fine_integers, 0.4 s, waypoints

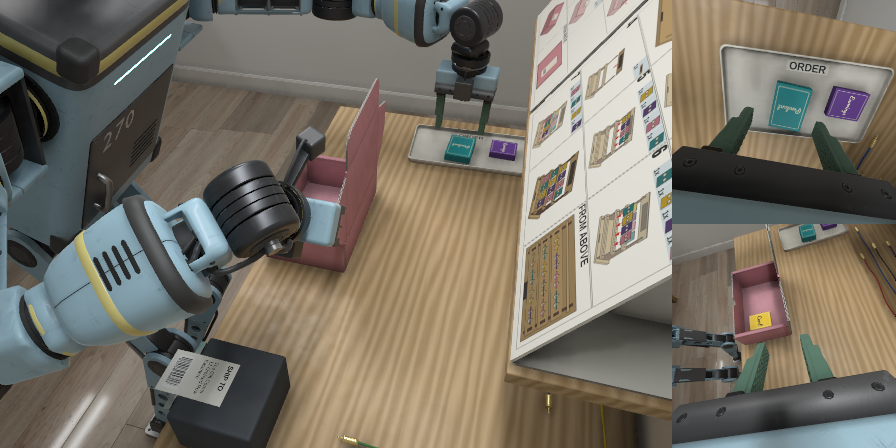R 505 -203 199, 3 71 -71, 100 -4 1, 40. L 654 270 72, -1 -1 -100, 100 -8 -1, 74. Base. Camera 689 -690 682, -22 69 -69, 96 27 -3
50548,-20306,19904,-17945,-17370,-7529,4048,65422,26958,7162,23111,21277,-140,7397,0,0,0

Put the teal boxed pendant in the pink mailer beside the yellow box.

50524,-20313,19937,-17937,-17365,-7537,4048,65773,26838,7156,23110,21236,8,7397,-11,-1,0
